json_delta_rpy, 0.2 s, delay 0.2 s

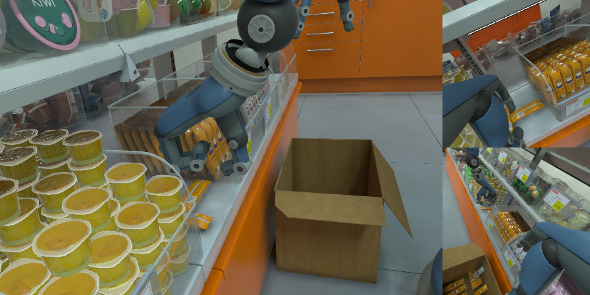R 549 -417 293, 1 0 -100, 82 58 1, 154, tips 26 -17 196, 37 167 198, 7 168 200, -22 168 194. L 729 143 91, -2 -16 -99, -100 1 1, 28, tips 29 -37 177, 30 -113 179, 11 -70 120, -19 -65 106. Camera 499 713 395, 31 -87 -38, -95 -29 -9

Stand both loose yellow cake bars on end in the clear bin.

{"right": {"position": {"x": -0.3, "y": -0.4, "z": 0.2}}, "left": {"position": {"x": 11.7, "y": 1.0, "z": -12.3}}}
